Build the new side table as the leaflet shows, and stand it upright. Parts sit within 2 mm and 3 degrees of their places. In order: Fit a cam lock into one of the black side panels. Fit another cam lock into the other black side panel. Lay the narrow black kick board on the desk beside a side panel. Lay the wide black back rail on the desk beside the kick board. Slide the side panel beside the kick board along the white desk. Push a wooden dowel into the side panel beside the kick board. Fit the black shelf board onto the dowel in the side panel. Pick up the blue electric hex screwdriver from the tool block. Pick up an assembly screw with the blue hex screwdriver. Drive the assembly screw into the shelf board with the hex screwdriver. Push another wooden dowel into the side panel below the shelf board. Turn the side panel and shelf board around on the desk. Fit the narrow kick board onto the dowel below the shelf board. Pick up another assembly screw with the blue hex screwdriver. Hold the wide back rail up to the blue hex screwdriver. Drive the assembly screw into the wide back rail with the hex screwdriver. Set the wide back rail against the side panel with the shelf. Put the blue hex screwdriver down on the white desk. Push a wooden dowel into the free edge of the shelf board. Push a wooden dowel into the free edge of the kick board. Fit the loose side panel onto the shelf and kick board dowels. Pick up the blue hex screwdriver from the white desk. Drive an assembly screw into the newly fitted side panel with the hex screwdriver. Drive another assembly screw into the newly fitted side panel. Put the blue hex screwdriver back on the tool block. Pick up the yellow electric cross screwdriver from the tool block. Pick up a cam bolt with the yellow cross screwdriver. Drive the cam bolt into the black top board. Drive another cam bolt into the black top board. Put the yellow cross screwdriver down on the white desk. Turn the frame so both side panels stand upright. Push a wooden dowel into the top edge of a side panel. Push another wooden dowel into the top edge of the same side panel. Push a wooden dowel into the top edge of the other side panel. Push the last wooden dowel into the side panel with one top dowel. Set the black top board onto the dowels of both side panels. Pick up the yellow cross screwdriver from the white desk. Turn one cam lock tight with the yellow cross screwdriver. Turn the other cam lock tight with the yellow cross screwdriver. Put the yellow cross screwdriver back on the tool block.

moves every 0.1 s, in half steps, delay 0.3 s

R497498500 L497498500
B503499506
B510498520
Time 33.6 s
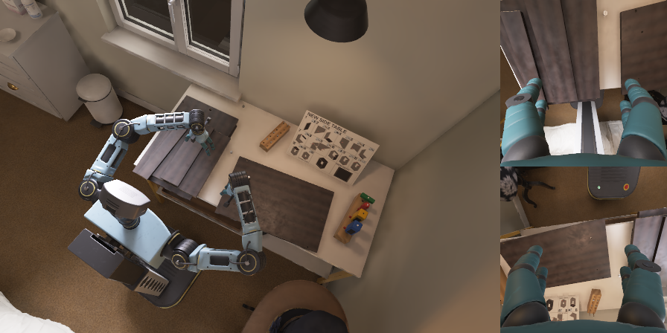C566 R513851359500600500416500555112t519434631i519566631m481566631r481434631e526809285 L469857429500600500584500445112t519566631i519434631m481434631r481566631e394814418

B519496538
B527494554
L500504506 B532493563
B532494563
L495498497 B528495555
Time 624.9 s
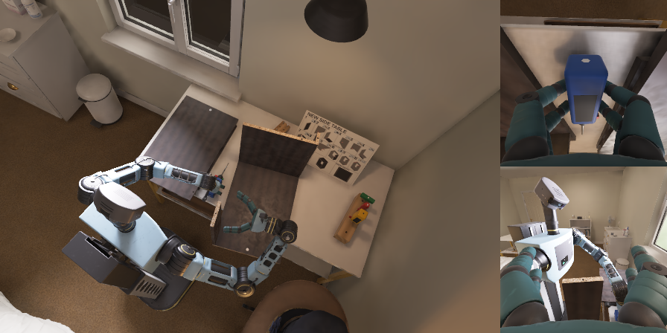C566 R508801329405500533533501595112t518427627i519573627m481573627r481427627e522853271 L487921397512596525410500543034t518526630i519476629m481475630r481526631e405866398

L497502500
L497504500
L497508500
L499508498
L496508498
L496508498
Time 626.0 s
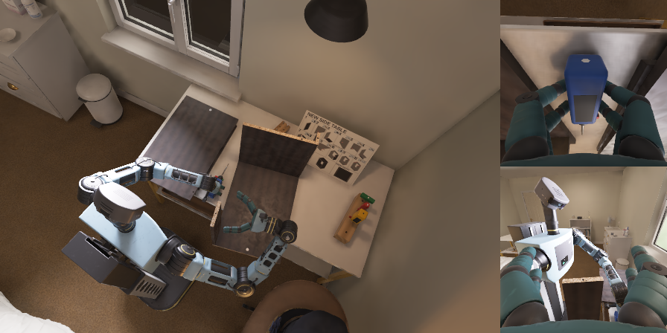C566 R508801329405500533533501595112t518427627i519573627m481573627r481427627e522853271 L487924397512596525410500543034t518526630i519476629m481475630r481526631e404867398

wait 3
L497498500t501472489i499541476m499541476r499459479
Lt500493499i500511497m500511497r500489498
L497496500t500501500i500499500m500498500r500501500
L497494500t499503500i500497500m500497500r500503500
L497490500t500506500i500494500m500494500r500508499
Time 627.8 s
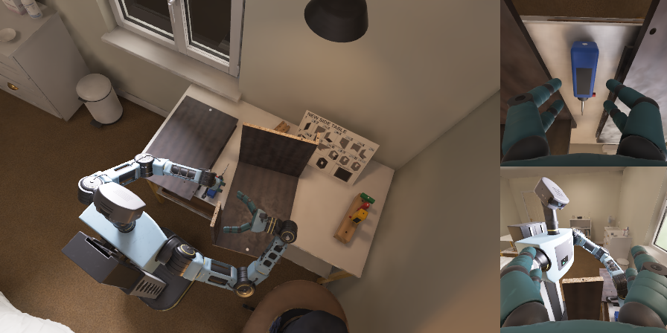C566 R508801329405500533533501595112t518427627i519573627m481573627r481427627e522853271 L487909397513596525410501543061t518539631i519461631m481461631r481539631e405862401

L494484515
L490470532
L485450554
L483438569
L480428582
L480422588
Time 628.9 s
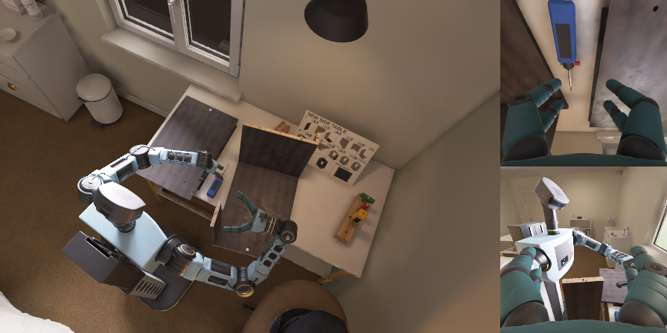C566 R508801329405500533533501595112t518427627i519573627m481573627r481427627e522853271 L483892415513596525410501543061t518539631i519461631m481461631r481539631e401855409

L480428579
L481442565
L486454551
L490470529
L493484514
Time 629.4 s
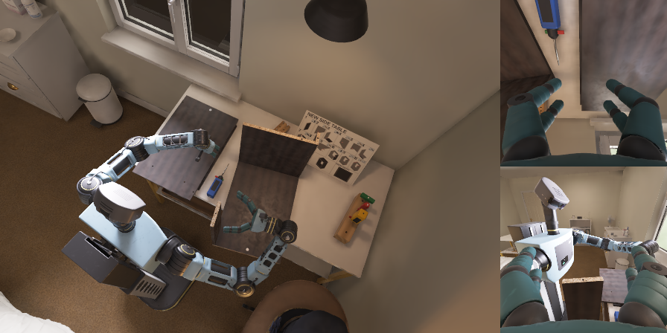C566 R508801329405500533533501595112t518427627i519573627m481573627r481427627e522853271 L479876433512596524410501543061t518539631i519461631m481461631r481539631e399845414

hold
hold
hold
hold
R496494498 L497494500e501486502
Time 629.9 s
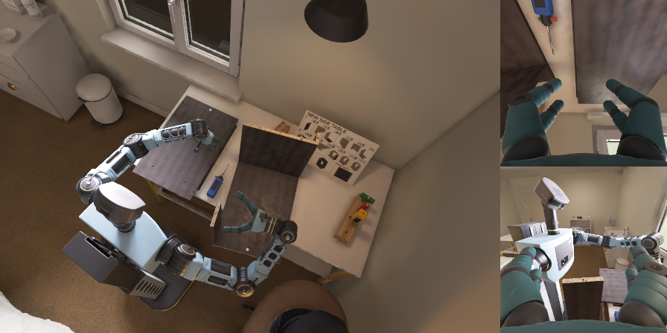C566 R508801329405500533533501595112t518427627i519573627m481573627r481427627e522853271 L477870440512596525410501543061t518539631i519461631m481461631r481539631e398841415

R496484498e501484502 L497484500e501480502
R496472498e501472502 L497472500e503468500
R496458498e501460502 L497460500e503460497
R497446500e503448503 L497446500e503448497
R497436500e504440505 L496436498e504440499
R496434501e504438505 L496434498e504440499
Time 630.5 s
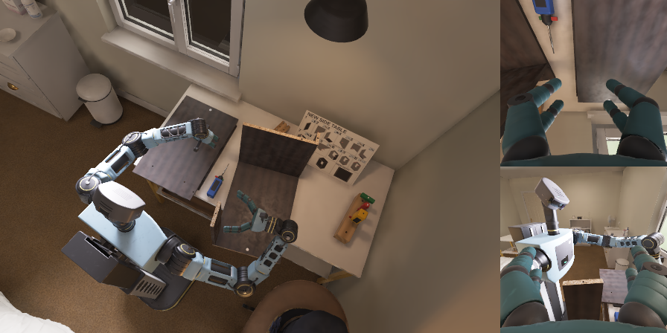C566 R508799329405500533533501595112t518427627i519573627m481573627r481427627e522851271 L477868440512596525410501543061t518539631i519461631m481461631r481539631e398839415

R494438500e503442503 L496438498e504442499
R496446498e501448502 L497446500e503446497
R496450498e498452501 L497450500e503450497
R497446500e501446502 L497446500e503446497
R497446500e501446502 L497446500e503446497
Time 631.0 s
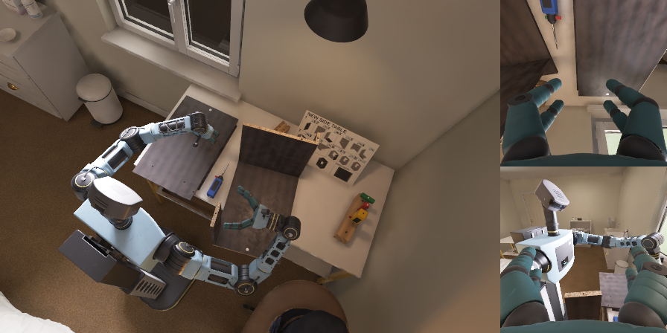C566 R508786329405500533533501595112t518427627i519573627m481573627r481427627e523840271 L477855440512596525410501543061t518539631i519461631m481461631r481539631e398827415

R496446498e501446502 L496446498e503446497
R496446498e501446502 L496446498e503446497
R494446500e500446503 L496446498e503446497
R494444500e501444502 L497444500e503442497
R494444500e501444502 L497444500e503442497
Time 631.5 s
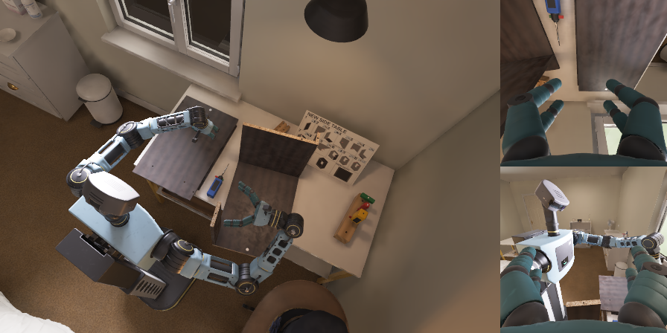C566 R509775329405500533533501595112t518427627i519573627m481573627r481427627e523829271 L477844440512596525410501543061t518539631i519461631m481461631r481539631e398817415

R496444498e501444502 L497442500e503442497
R496444498e501444502 L496444498e503444497
R496444498e501444502 L496444498e503444497
R496444498e501444502 L496446498e503444497
R496442498e501444502 L497444500e503442497
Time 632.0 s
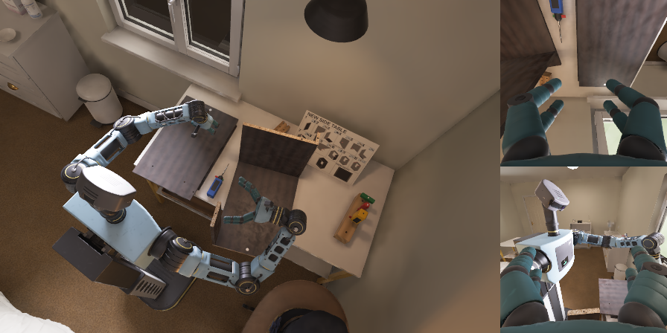C566 R508764329405500533533501595112t518427627i519573627m481573627r481427627e523818271 L477833440512596525410501543061t518539631i519461631m481461631r481539631e398805415

R497444500e501444502 L497444500e503444497
R497446500e501446502 L497444500e503444497
R494450500e500448503 L496448498e502448499
R494456500e497454500 L496456498e502450499
R494466500e497464500 L494468500e502462499
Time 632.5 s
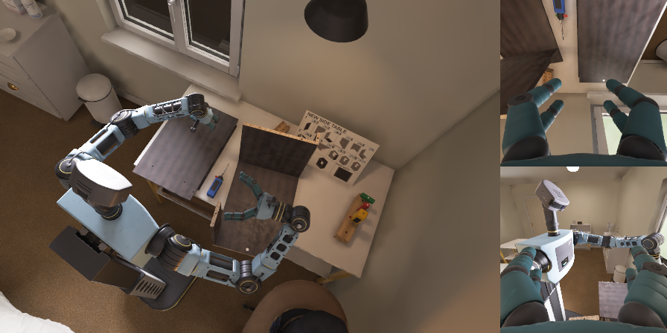C566 R509752329405500533533501595112t518427627i519573627m481573627r481427627e523806271 L477822440512596525410501543061t518539631i519461631m481461631r481539631e398794415

L494480500
hold
L497496500
hold
hold
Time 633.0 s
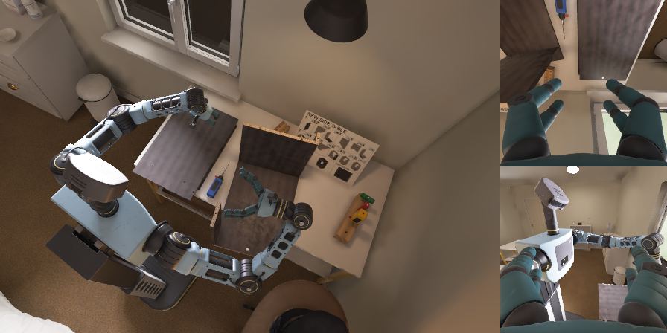C566 R508745329405500533533501595112t518427627i519573627m481573627r481427627e522798271 L477815440512596525410501543061t518539631i519461631m481461631r481539631e398785415

hold
hold
B503500498
B508498495
B516497491
B523496487
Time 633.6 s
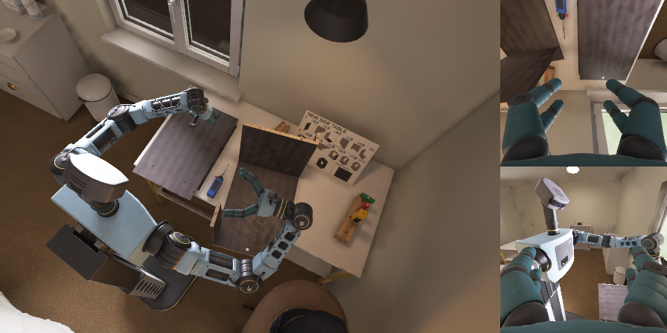C566 R508745329405500533533501595112t518427627i519573627m481573627r481427627e522798271 L477814440512596525410501543061t518539631i519461631m481461631r481539631e398785415

B531495483
B537493479
B542491476
B547490473
B551490471
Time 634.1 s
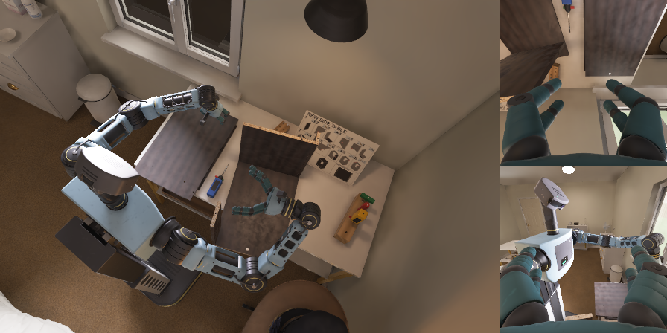C566 R517745332407500537537501593112t518427627i519573627m481573627r481427627e527798273 L491814444513596524412501547061t518539631i519461631m481461631r481539631e409785421

B554489469
B556488468
B557488467
B557488467
B556488467
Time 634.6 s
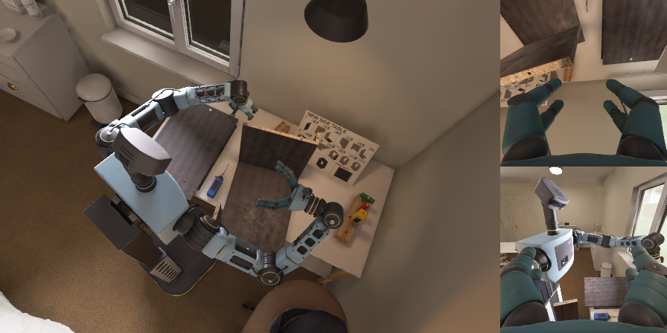C566 R538745338411500546546501589112t518427627i519573627m481573627r481427627e542798277 L524814452516596523417501556061t518539631i519461631m481461631r481539631e438785437

B555489468
B552490470
B548490473
B543491476
B538493478
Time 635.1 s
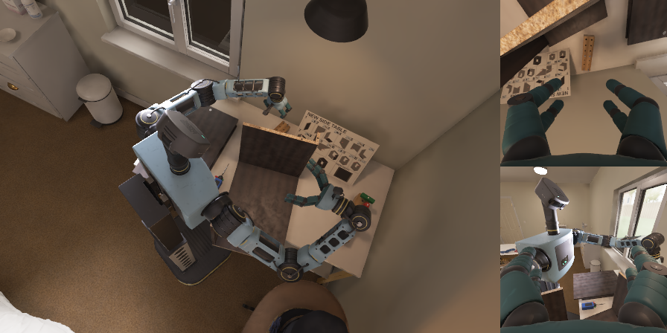C566 R561745341416500555555501584112t518427627i519573627m481573627r481427627e559798281 L558815456518596521423501564061t518539631i519461631m481461631r481539631e475785451

B532494481
B525495485
B518496490
B511498494
hold
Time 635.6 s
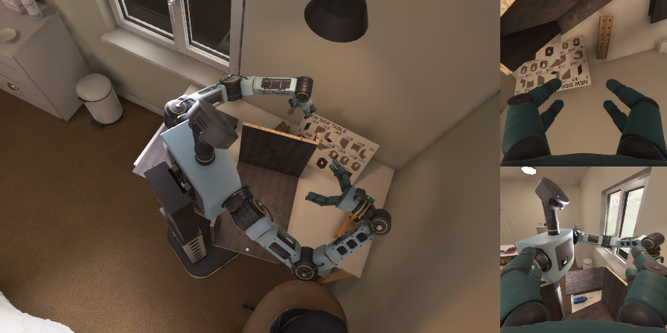C566 R580745342422500562562501578112t518427627i519573627m481573627r481427627e572798282 L588815457520596519429500571061t518539631i519461631m481461631r481539631e503785459

hold
hold
hold
hold
hold
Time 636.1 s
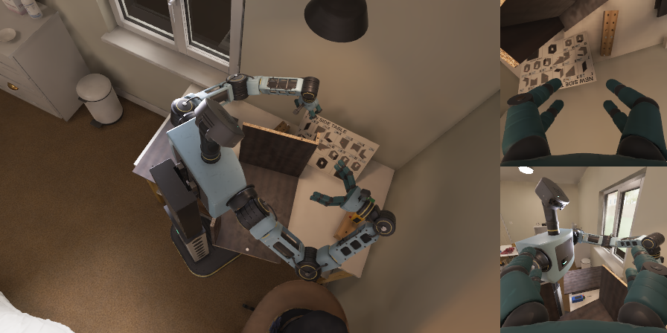C566 R583745342423500563563501577112t518427627i519573627m481573627r481427627e575798282 L593814456520596519430501572061t518539631i519461631m481461631r481539631e509785461

hold
hold
hold
L491508502496492498500t500490501i500509500m500509500r500491500
L490520506495484497500t500487501i500512500m500512500r500488500
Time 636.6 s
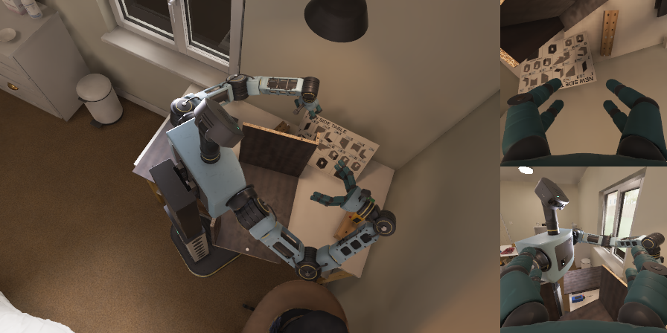C566 R583745342423500563563501577112t518427627i519573627m481573627r481427627e576798282 L593815457520596519430501572061t518539631i519461631m481461631r481539631e510785460

L485536510491472495500t500488500i500512500m500512500r500488500
L482546513488464495500t500488500i500512500m500512500r500488500
L479552515485460494500t500488500i500512500m500513500r500487500
L477556516484456493500t500495499i500507498m500508498r500493498
L476556518484456493500t500482492i500527488m500528488r500473488
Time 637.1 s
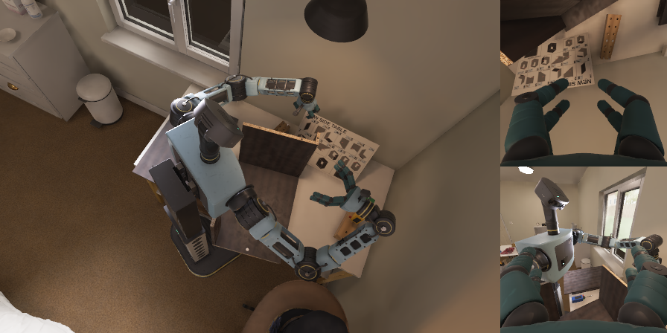C566 R583745342423500563563501577112t518427627i519573627m481573627r481427627e576798282 L592818457520596518424504564037t518526631i519472631m481472632r481528631e509787461

L476558515484454493500t500495499i500507498m500508498r500492498
L476558515484454493500t500484493i500523489m500524488r500476488
L476558515482454494500t500506503i500492504m500493504r500508504
L476558518484454493500t500508504i500490506m500490505r500509505
L476558518484454493500i500490505
